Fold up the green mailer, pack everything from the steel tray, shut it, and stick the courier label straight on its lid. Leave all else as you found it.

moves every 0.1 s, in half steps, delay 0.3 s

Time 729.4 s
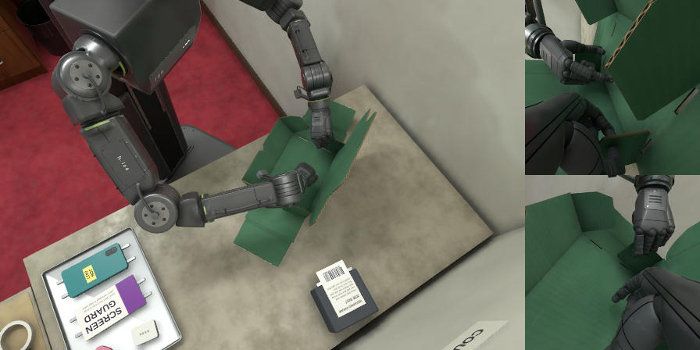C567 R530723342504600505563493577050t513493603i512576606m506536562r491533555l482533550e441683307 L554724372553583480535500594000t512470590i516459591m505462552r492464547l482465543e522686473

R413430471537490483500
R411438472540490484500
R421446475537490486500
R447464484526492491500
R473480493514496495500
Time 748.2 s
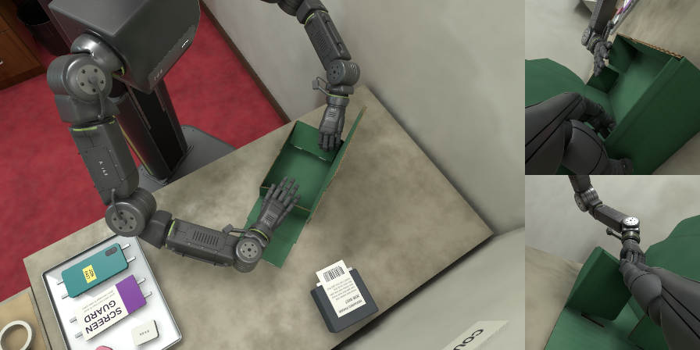C567 R514731328523580555551442563023t539589562i523620581m504629586r485622582l467603572e427694311 L553722371519596479543511589031t513482604i517439605m503438605r490442602l476440591e532674468

L498530501499498488500t501492499i500504499m500502500
L501520504495500493500t501488497i500506498m500503499
L504512509494502499500t502485496i500508498m501504499l500502500
L505508511492504503500r500503499
L507504510489506505500t503487497i500508499m500504500r500504499
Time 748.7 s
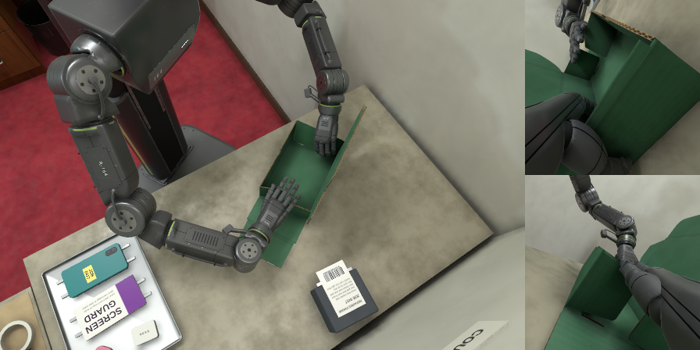C567 R514731328523580555551442563023t538589562i523620581m504629586r485622582l467603572e427694311 L553729372531594486541501591026t512480604i517441605m503441605r490443602l477443591e531675468

L506500508486506508500t503488497i500509498m500504499
L505496507486506508500t503488497i500511498m500506499r500505498l500501500
L503492505484506509500t503487497i500513497m500507498l500502500e496500515
L503490505485504506500t503486496m500507498r500506498
Lt503483495i500514496m500508498r501504499l500503500
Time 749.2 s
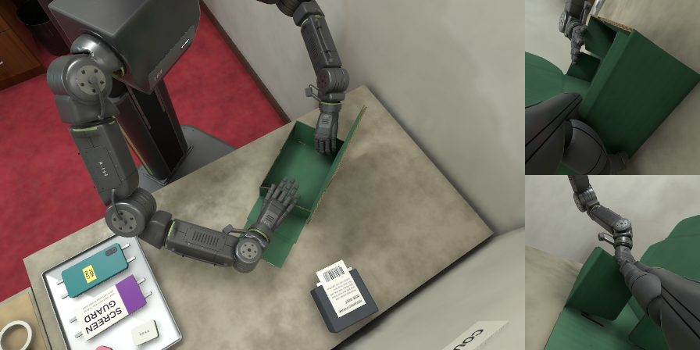C567 R514731328523580555551442563023t539589562i523620581m504629586r485622582l467603571e427694311 L554729373528594478544508590019t512474603i517443605m503442605r489443603l477445592e530676471

Lt502482494i499514496l500501500
Lt502480493i499515495m500508497r501504499l500502500
Rl496496504 L503498500498500501500t503479492i499515495m500508497r500505499
Lt503478491i499516494m501509496
Lt503477490i499516494l500503499
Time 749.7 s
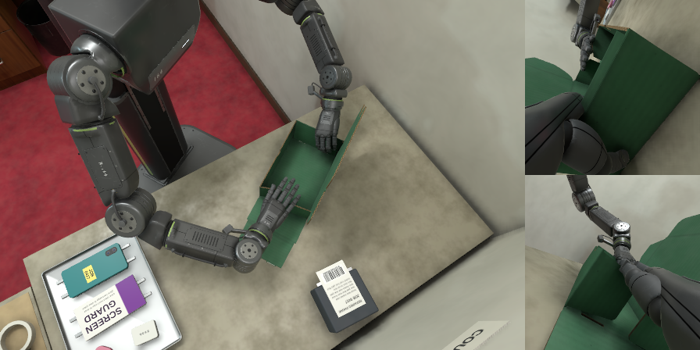C567 R514731328523580555551442563023t539589562i523620581m504629586r485622582l467603571e427694310 L554728373524593471546516588015t513473603i518445605m503445605r490445602l477446592e529676472

hold
Lt503475489i500516494m500509496r500505498
hold
Lt504474488i499517494r500506498l501502500
Lt504473487i498517493
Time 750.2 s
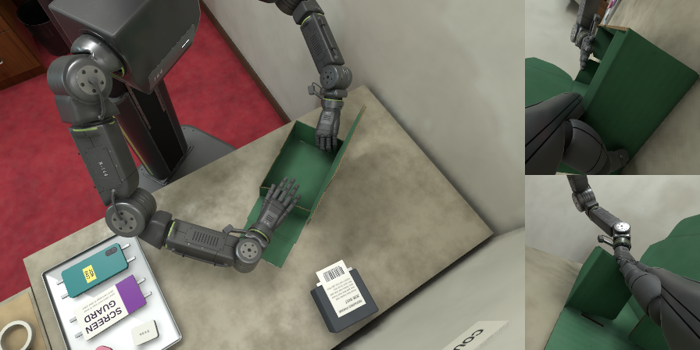C567 R514731328523580555551442563023t539589562i523620581m504629586r485622582l467604571e427694311 L554729373524593471546515588013t513472603i517447605m504446605r490446602l477447592e529676472

Rl496495505
hold
Rl495495505 L501498502
L501500502
L501504502
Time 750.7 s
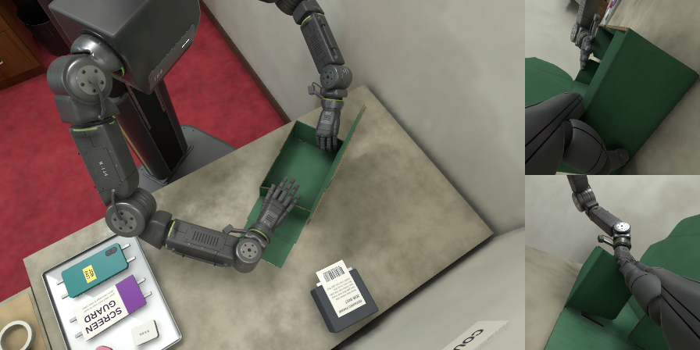C567 R514731328523580555551442563023t539589562i523620581m504629586r485622582l467604571e427694311 L554728373524593471546515588011t513472603i517448605m503447604r489447602l477447592e529676472

L503508500
Rl496494506 L503512500
Rt503498502 L500514500
L500518500t503475488m500507497r501505499l500503499
L500522500
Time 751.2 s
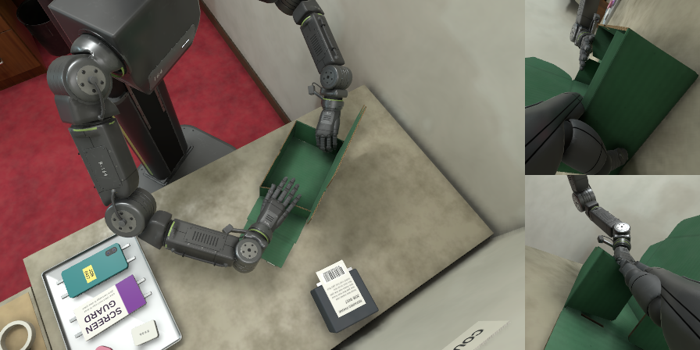C567 R514731328524580555551442564023t539589563i523620581m504629586r485622582l466604570e427694311 L554729374524593471546515588010t513471603i516449605m503448604r489447602l477447592e529677472

L502522499i501513495
Rl497494505 L502522499t504473487i501513494r500503499l500501500
hold
Rl498495504 Lt504474487
Rt504498502 Li498511495
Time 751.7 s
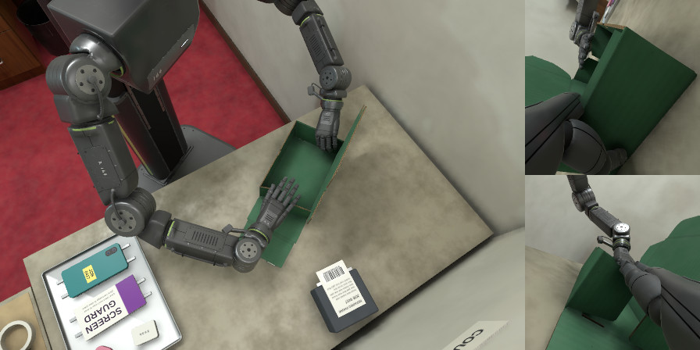C567 R513731328523580555551442563023t538589563i523620581m504629586r485622582l465603571e427694311 L554730374525593472545515588007t512471603i517452604m503450603r490450601l477448591e529677472

Rl499497503
Ll500501500
L500518500
Rt504497503l499497503 L500512500
L499506498
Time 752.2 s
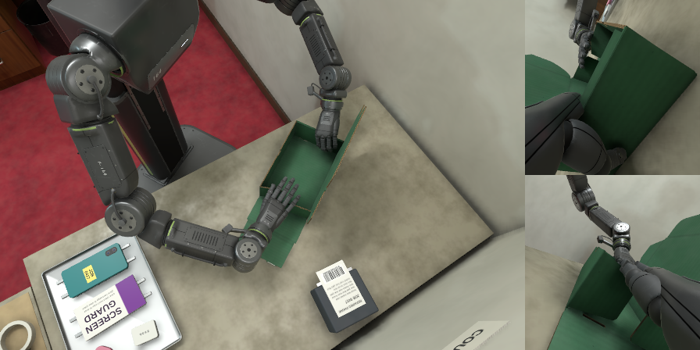C567 R513731328523580555551442563022t538590562i523620581m504629586r485622582l466601573e427694311 L554730374525593473544514588005t512470602i516453603m503451603r489450601l477448591e529677472

Rt504497503l498497503 L499500498
L499496498l500502500
L498490497
Rl497497503 L498486497t504476489m500503499
Rt503497504 Lt502483494i501506498m500501500r500501500
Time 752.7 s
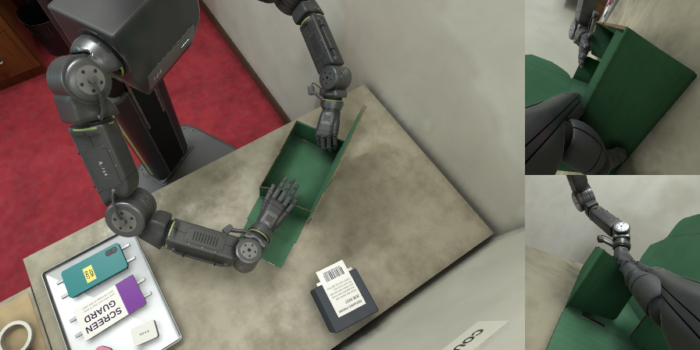C567 R514731328523580555551442563022t539589562i523620581m504629586r485622582l468602573e427694311 L554729374524593473545514588005t512470602i516453603m503451603r489450601l477448592e529677472

Rt502497504l497497503 Lt502483493
Lt502482493
Rl496497503
hold
Rt501497504
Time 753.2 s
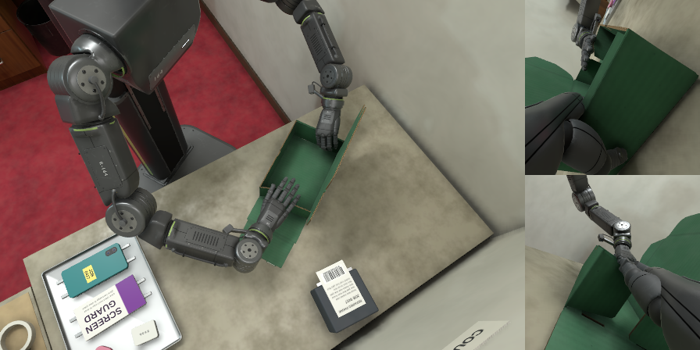C567 R514731328523580555551442563023t540589562i523620581m504629586r485622582l468602572e427694311 L554728374524593471545515588007t513471603i517452604m503451604r489450602l477449592e529676472

Rl496496504 Ll501502500
Rt502497504 L497498500t502481492
Rt502498504l496495505 L496498501r501502499
Rt502497504
L496498501t502478490i499508496
Rl495496504 Lt503475488i499510495m501503498
Lt503473486i499512495m501504498
Li500511495
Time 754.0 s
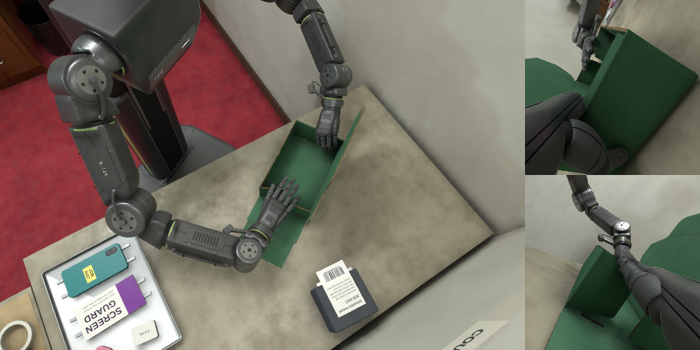C567 R514731328523580555551442563023t539589562i523620581m504629586r485622582l467602573e427694310 L554728374524593471545516588007t512471603i517453604m503451604r490450601l477449592e529676473

Rt501498503l496496503 Lt504471486i500513495m500506498l501503499
Rt502498503
Rl496496503 L499502498
Rl496496504 L499504498t504471485
Rl496495505 L499508498i501513494
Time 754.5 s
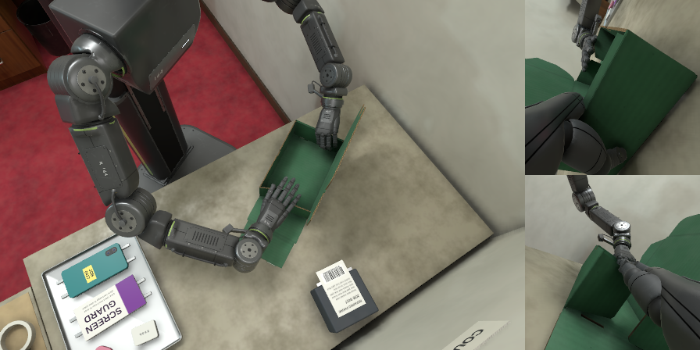C567 R514731328523580555551442563023t539589562i523620581m504629586r485622582l466602572e427694310 L554728374524593471545516588004t512470603i516454604m504452603r490450601l477449592e529676473

Rl496495504 L499510498
Rl497496504 L498514497
L498516497
Rl496496504 L498518497
Rl497496504 L498522497
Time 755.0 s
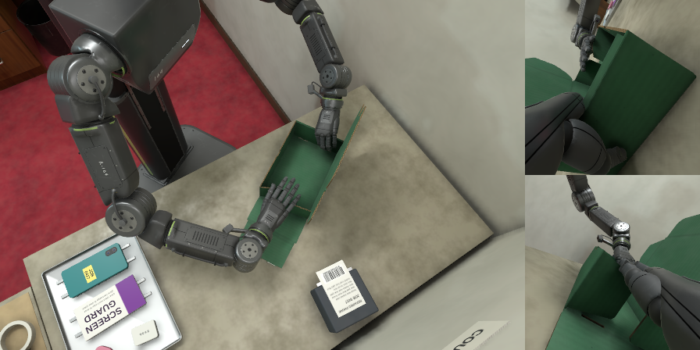C567 R514731328523580555551442563023t539589562i523620581m504629586r485622582l466602573e427694311 L554729374524593471546516588004t512470603i514454604m504452603r490450601l477449592e529677473

L499522498
L499522498
Rl498497503
hold
hold
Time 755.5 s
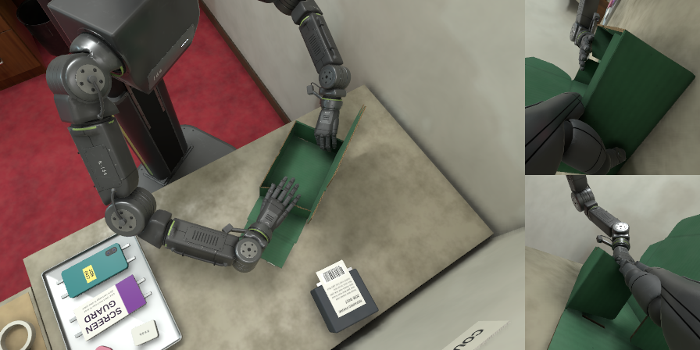C567 R513731328523580555551442563023t539589563i523620581m504629586r485622582l466602572e427694311 L554729374524593471545515588004t511470603i514454604m504453603r490451601l477450592e529677472

L500526497t505474487i503511495l500502499
L500530497t505478490i503509496m500503499
Rl498497503 L500534497t504481492i502507497m500502499l500501500
L499534498t504483494i500506498m500501500r499500500
Rt503498502 Lt504485495i499505499
Rl499497503 Lt504486495i499504498
Lt504486496i500503499l500502500
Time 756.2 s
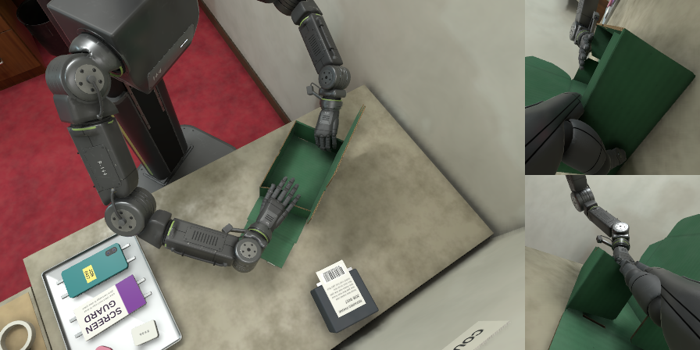C567 R513731328523580555551442563023t538589563i523620581m504629586r485622582l466603572e427694311 L554730374524593472545515588005t511471603i518454604m503453603r490451601l477450592e529677472

Lt504487496m500500501
Li500503499
Ll501502499
Lt504487496m500500499
Rt504497503 Li500502499
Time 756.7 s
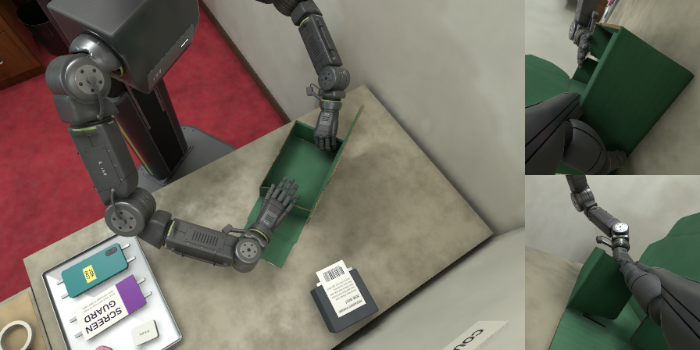C567 R513731328523580555551442563022t538590562i523620581m504629586r485622582l467602572e427694311 L553730374524593472545515588006t510472603i517455604m503452604r489451601l477451592e529678472

L502522499t502493499i500501500m500500499l500501500
L500510500t500499500i501500500m500500501l500500501
Rl497497503 L501502502t500501500i500499500m500499501r500499500l500499500
L503496500t500501500i500498500m500498501r500498500l500498500
Rt502498504 L503488500t500501499i500497500m500497500r500497500l500497500
Rt503497504l496497503 L501478502t500502499i500497500m500496500r500496500l500496500
Rt502498504 L500458500t501508500i500490501m500490500r500491501l500490500
Rt502497503l496497503 L500436500t502513501i500484501m500487501r500490501l498485500
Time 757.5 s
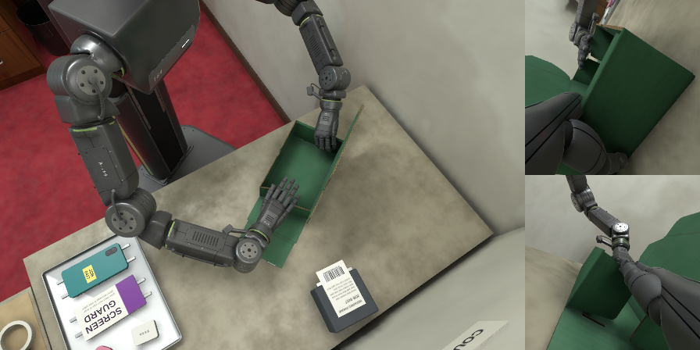C567 R514731328523580555551442563023t539589562i523620581m504629586r485622582l468603572e427694310 L553730374524593471545515588011t510475604i518453604m503451605r489449601l477449592e529677472

R498506501t503497503e504492495 L496424498505496504500t502510501i500486501m500488501r500489501l499487500e517458507
R497490500500498507500t501497503e501482484 L489430498516490508500l501492499
R497468492497500507500t503497503l496496503e492472471 L482440496526484516500t501502500i500496500m500496500
R495448479491506509500t503498502 L478448493530480518500r500498500
R491434467484514509500t503500500l499500500 L468456479529482516500
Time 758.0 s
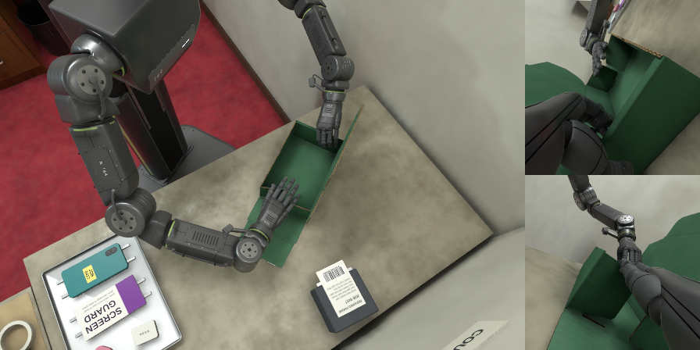C567 R514731328522581555552442563023t539589564i523620581m504629586r485622582l467603572e426693310 L553717374523594474544514589038t512486604i518436605m503436605r489436602l476433592e531671474

R489432457476522512500t504501498l502503498 L456464452524486513500
R490438451474526511500t505501497l503503497 L448488427516490508500
R492442447472530512500 L446514411
R492444447472530512500 L456550424
R493442449472530512500t501500500 L471582452
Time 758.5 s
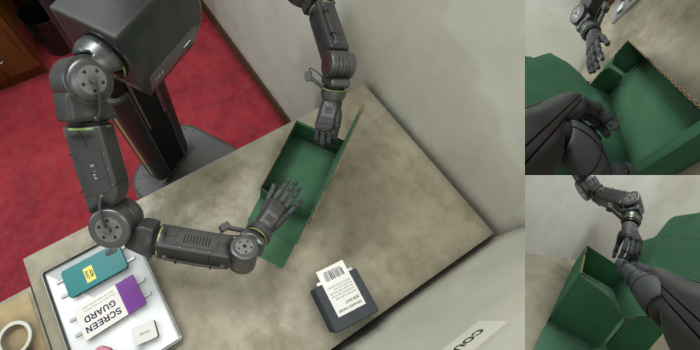C567 R512719321521588543562454564024t545587564i523620581m504629586r485622582l465602573e419685301 L546709368514599494532501595040t512487604i518434605m503434605r489434602l477432591e536666464

R491442450471530511500 L486600480
R494442450471530511500 L495600496e482540486
R495452459477524509500 L497584502
R497472475486514505500 L500564503
R499488491494506502500t499500500 L500542503500500500500
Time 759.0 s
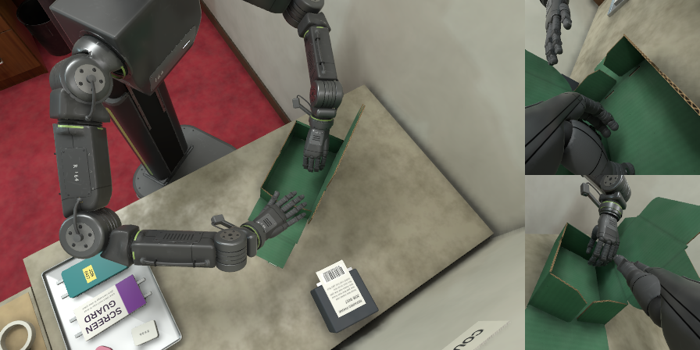C567 R511708308519596519579473556025t547587562i523620581m504629586r485622582l467603571e412674294 L540725357513599496531500595040t512487604i518434605m503434605r489434602l477432591e533673454

L500522503
Rt500501500 Li500499501
Rt499501500
hold
Rt501500500 Lt502500501i501498501
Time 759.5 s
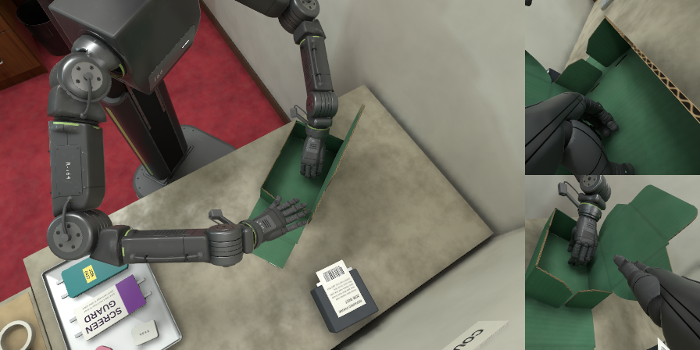C567 R510704305518598511583479552025t547587562i523620581m504629586r486622582l467603571e411671292 L540731357513599495531501595040t512487604i517435605m503434605r489434602l477432591e532676453

R500500500
Lt502499501
Li500497501
Rt499500500
R503500500 Lt502500500
hold
Li501496501
Rt498501500
Lt503500500
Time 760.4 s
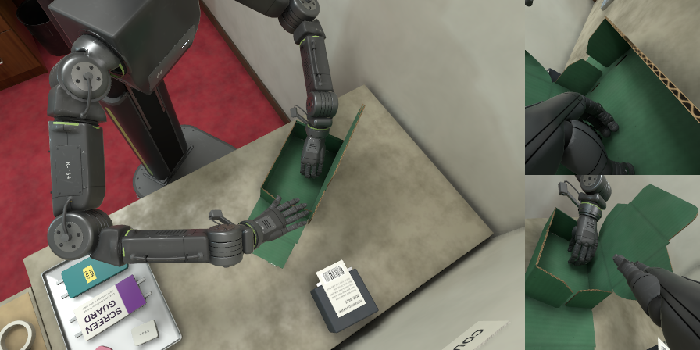C567 R511704305518598511583479552025t548587562i523620581m504629586r486622582l467603571e412671293 L540731357513599495531501595039t512487605i517436605m503434605r489434602l477432591e532676453

Rt500500501
Rt509493504i498496505m500494506r500499501
Rt520472517i495487513m499463520r500483513l500495505 Li500495501
Rt512448532i492478518m500424508r503439516l505465516
Rt484428538i492477516m501419476r506417488l513436501
R500500500t451426526i495480511m502446458r505435463l514439477
